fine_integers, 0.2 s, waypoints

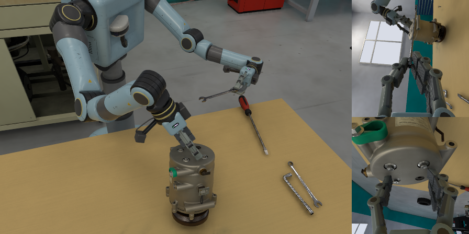R 638 -427 231, 45 21 -87, -72 66 -22, 66. L 635 -36 189, -2 -100 9, 0 -9 -100, 5. Camera 851 -938 824, -35 67 -65, 88 47 1
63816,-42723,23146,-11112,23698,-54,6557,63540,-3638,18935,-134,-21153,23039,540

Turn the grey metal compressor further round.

63906,-42689,22016,-12013,23660,282,6373,63681,-3747,18855,-110,-21135,23043,0
